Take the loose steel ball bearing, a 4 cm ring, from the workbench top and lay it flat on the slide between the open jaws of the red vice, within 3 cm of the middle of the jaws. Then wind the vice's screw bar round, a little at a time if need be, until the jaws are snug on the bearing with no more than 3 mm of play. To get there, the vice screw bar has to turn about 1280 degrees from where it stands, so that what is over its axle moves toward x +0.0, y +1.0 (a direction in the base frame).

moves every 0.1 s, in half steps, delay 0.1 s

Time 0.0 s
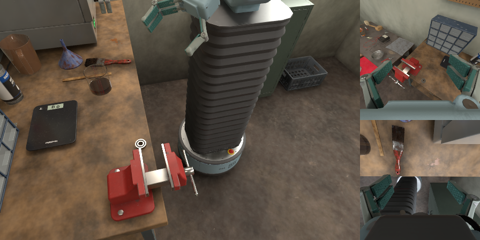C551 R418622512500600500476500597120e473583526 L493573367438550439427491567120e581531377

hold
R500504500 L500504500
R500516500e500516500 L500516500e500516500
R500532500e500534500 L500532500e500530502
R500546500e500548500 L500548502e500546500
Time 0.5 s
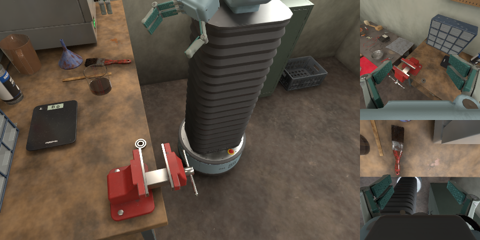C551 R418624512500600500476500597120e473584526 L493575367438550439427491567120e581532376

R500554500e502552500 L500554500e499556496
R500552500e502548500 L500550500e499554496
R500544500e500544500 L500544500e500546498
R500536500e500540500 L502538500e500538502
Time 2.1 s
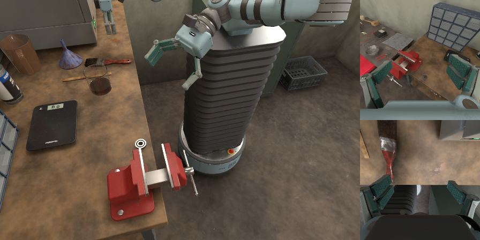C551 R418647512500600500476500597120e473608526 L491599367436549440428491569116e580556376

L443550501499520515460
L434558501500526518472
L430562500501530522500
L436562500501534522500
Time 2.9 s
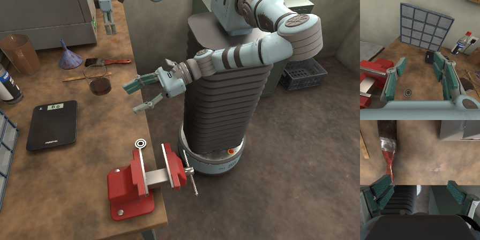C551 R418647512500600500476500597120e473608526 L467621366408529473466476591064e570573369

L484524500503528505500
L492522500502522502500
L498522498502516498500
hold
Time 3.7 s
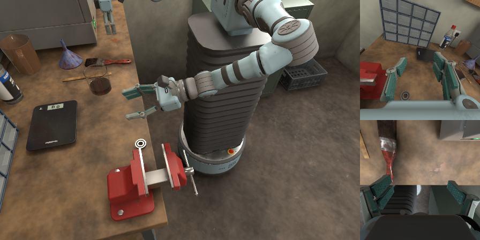C551 R418647512500600500476500597120e473608526 L465627365405528491483474595064e568575369

hold
hold
L503500505500502500500
L507502513502508498500
L511506522503516497500
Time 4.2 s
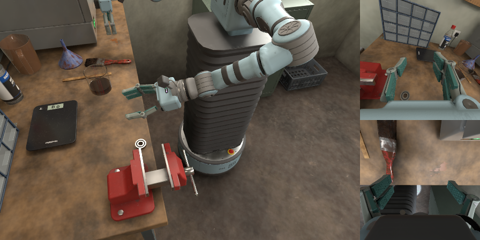C551 R418647512500600500476500597120e473608526 L465627367405529493485474595064e570576368

L517514529505524493500
L524528533501528487500
L531546528497526480500e549592501
L533566519492522473500e543612509
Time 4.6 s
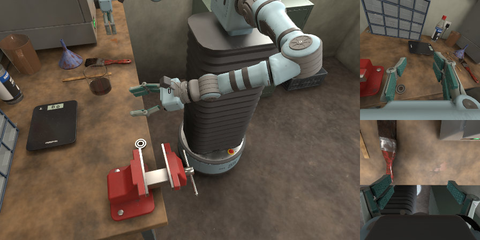C551 R418647512500600500476500597120e473608526 L469631372407535508499473596064e576584368

L530580503489514468500e524620515
L522588489486502464500
L515588476485490462500
L511580467485480460500
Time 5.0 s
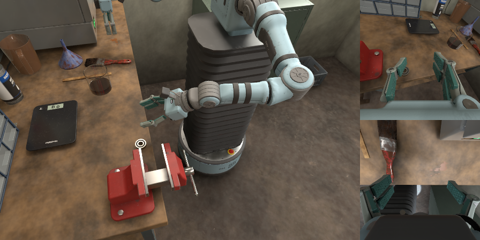C551 R418647512500600500476500597120e473608526 L474648372418556510500482598064e582608371

L508566465488476464500
L507550470489474470500
L505532478493478477500
L505516487495484487500
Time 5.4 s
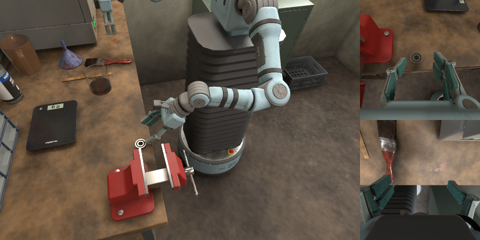C551 R418647512500600500476500597120e473608526 L476661365434575492479492598064e572628379

hold
L502502500
hold
hold
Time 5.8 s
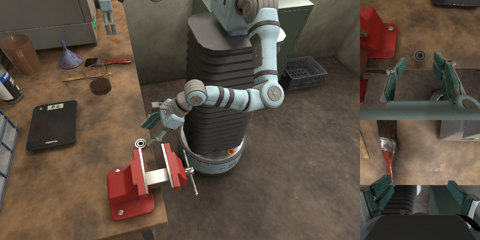C551 R418647512500600500476500597120e473608526 L476662364436576489476494597064e571630379

L489512498
L479526497
L470536497
L469536497
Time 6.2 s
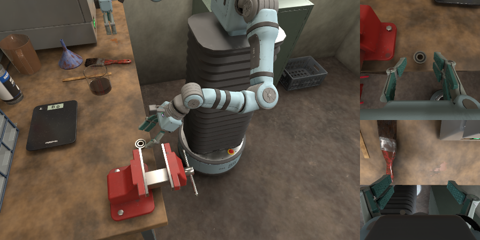C551 R418647512500600500476500597120e473608526 L472667364436576489476494597064e566635383

L475530498
L481522498
L492512500
hold
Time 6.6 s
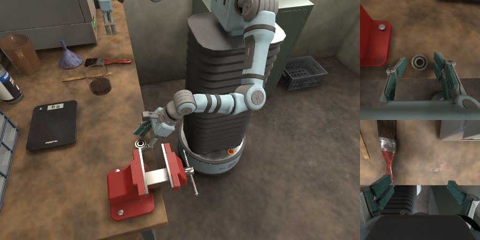C551 R418647512500600500476500597120e473608526 L468672363436576489476494597064e561639387

hold
L500500500500500500460
L500500500500500500460
L498500500500500500460
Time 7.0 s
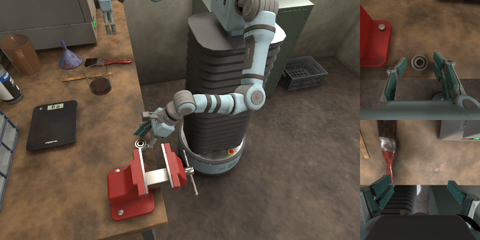C551 R418647512500600500476500597120e473608526 L468672363436576490476493597051e561639387

L500502498500500498460
L500502498500500498461
hold
L500504498
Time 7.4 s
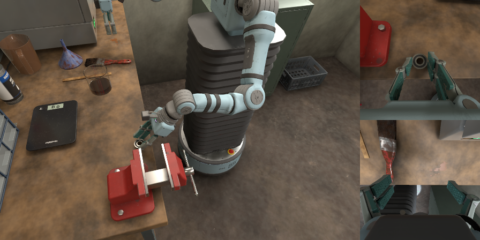C551 R418647512500600500476500597120e473608526 L468672363437577489476494597036e561639387

hold
hold
hold
L500488498
L500472498
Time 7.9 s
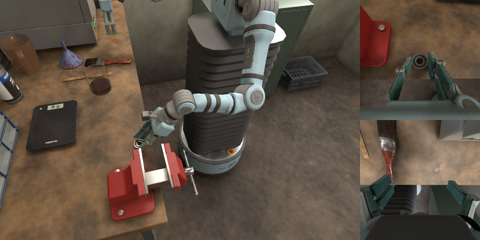C551 R418647512500600500476500597120e473608526 L468671363437577489476494597036e561639387

L503452497500498498500
L509436494499498494500
L521426483498498484500
L532420468500496475500
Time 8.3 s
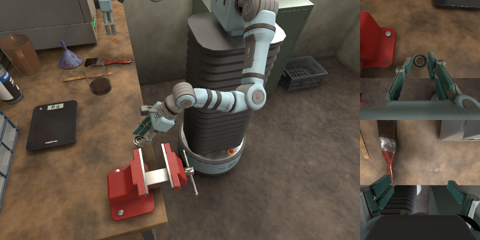C551 R418647512500600500476500597120e473608526 L469663362438578488475495597036e560635384

L539422454501494469500
L541426446499496467500
L536432432499498467500
L528442426498498472500
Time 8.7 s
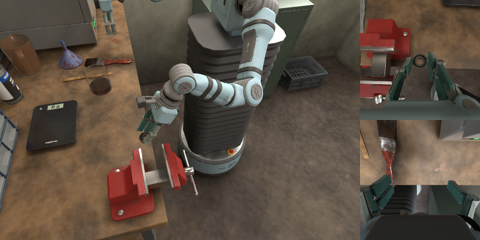C551 R418647512500600500476500597120e473608526 L476647354455588487472500596036e552625378

L525452422499500476500
L526464424497502478500
L524478433496502482500
L522490446494502485500
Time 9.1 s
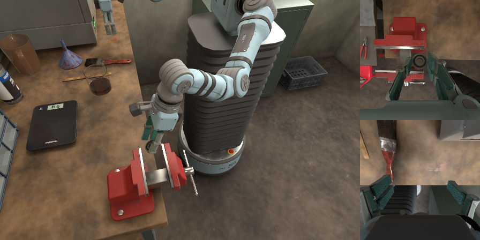C551 R418647512500600500476500597120e473608526 L482637338471595489474503596036e539613377

L518496461493502487500
L513500476496502491500
L508500488
hold
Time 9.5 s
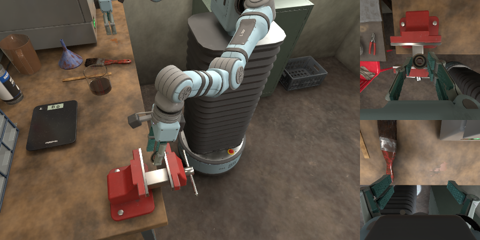C551 R418647512500600500476500597120e473608526 L486636329480597487476508597036e534605378

hold
hold
L495514497
L491530496
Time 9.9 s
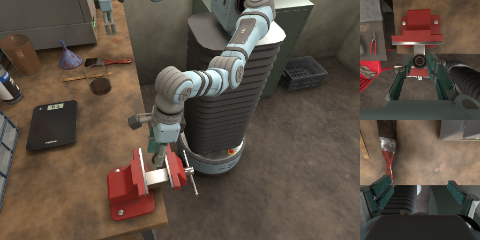C551 R418647512500600500476500597120e473608526 L486637328480597487476508597036e533605378

L490546494
L490554492498500500500
L490554494
L493546495
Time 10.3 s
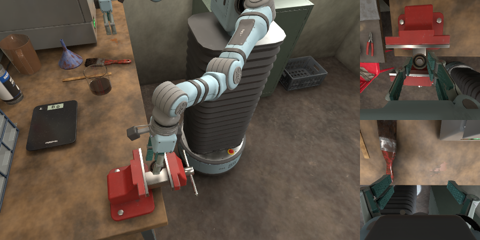C551 R418647512500600500476500597120e473608526 L484646327481597487476508597036e533607379

L495536495
L495530497
L496524499
L498520498500500500520
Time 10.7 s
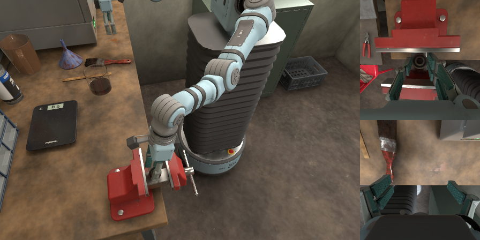C551 R418647512500600500476500597120e473608526 L483654326480597486476509597036e532609380

L498512498
hold
hold
hold
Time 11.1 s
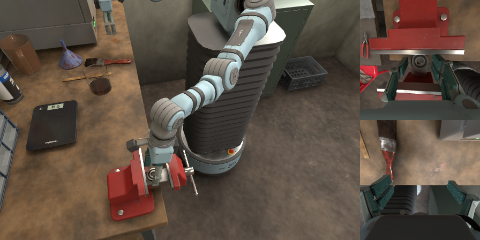C551 R418647512500600500476500597120e473608526 L483656326480597487476508597056e531608380

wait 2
L505482503
L507464505
L512444508
L517428511500500500460
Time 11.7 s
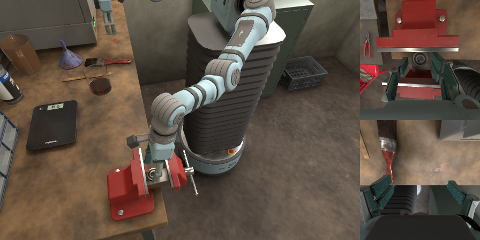C551 R418647512500600500476500597120e473608526 L483651326480597486476509597056e532609379

L522414514502498502460
L528412514507498505460
L543434509519492512462
L554468502532488521500
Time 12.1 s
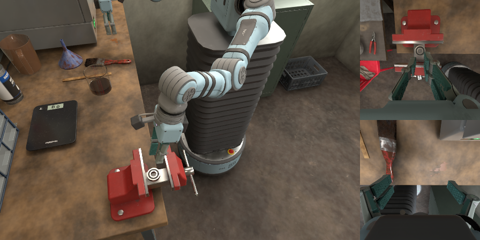C551 R418647512500600500476500597120e473608526 L488634329477597488474506596008e536606377

L561496498539484528500
L561514496539484528500
L556526495541484528500
L552532496541484528500
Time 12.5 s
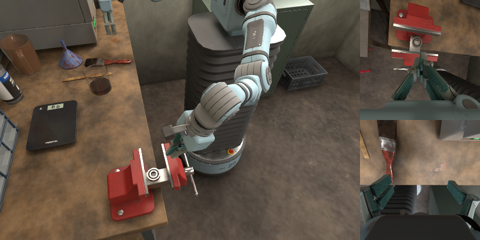C551 R418647512500600500476500597120e473608526 L500634328460591509465476591000e552604371

L549536497537482528500
L545540498535480529500
L543544498533480529500
L541546499531480528500
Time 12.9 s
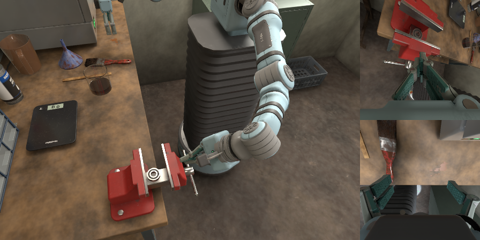C551 R418647512500600500476500597120e473608526 L510642328439575526463445575000e566604369

L537544502529480526500
L534546505527478527500
L530546507524476525500
L528544508524476525500
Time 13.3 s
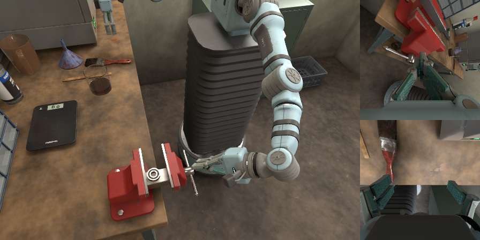C551 R418647512500600500476500597120e473608526 L517652328422556528466424556000e573608370

L527546510523474528500
L522548514521472528500
L521548518521468528500
L521548518521466530500
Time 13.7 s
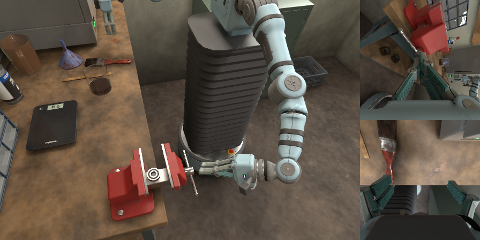C551 R418647512500600500476500597120e473608526 L522662330408535518474411537000e581617374

L519546522521462530500
L514546526521458530500
L511546530523454530500
L505542530521452528500
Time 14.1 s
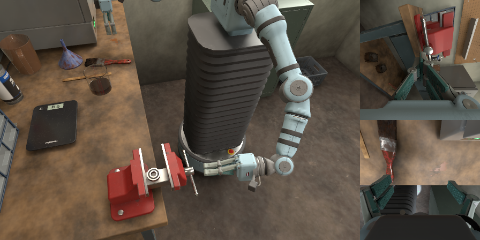C551 R418647512500600500476500597120e473608526 L526674336401510490489402514000e596627384

L486532528519454522500
L465524526516460517500
L447508518510476510500
L434496509505490505500
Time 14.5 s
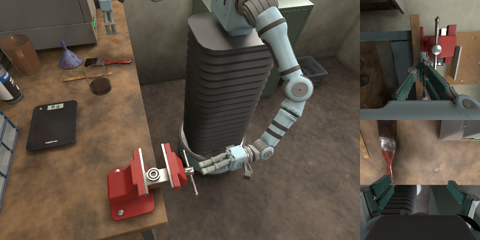C551 R418647512500600500476500597120e473608526 L521679341407500463500400501000e601635392

L433484505
L444480505500500500500
L463476508
L478476513
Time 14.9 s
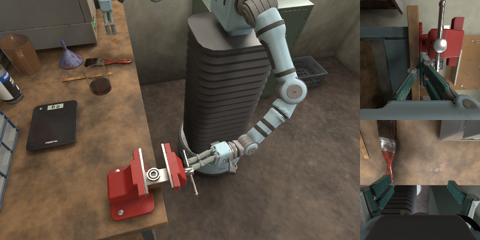C551 R418647512500600500476500597120e473608526 L510677342408500461500400500000e598636392

L490484510
hold
L498496500
hold
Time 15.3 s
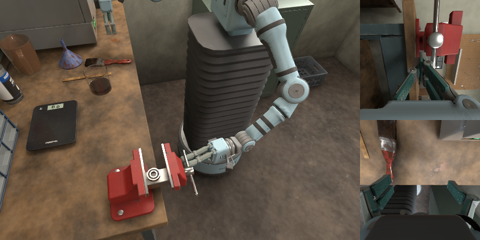C551 R418647512500600500476500597120e473608526 L508674343408500462500400500000e598635391

hold
L499484504
L498466511
L498448509
